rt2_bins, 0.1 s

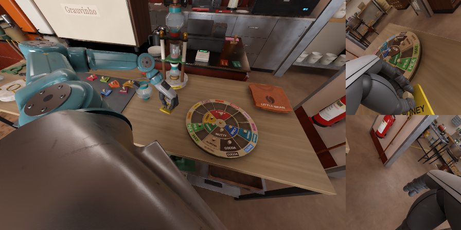R 328 -460 202, 0 0 -100, 94 -34 0, 96, tips 15 -12 123, 21 106 124, 4 106 125. L 340 380 94, 0 0 -100, -47 88 0, 7, tips 15 -35 124, 24 -57 125, 6 -57 125. Base. Head 52 52. Camera 113 59 521, 39 49 -78, 78 -62 0

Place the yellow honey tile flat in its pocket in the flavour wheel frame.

0 128 128 128 128 128 128 0 128 128 128 128 128 128 128 128 128 149 115 127 129 129 122 255 128 128 128 128 128 128 128 128 128 128 128 128 128 128
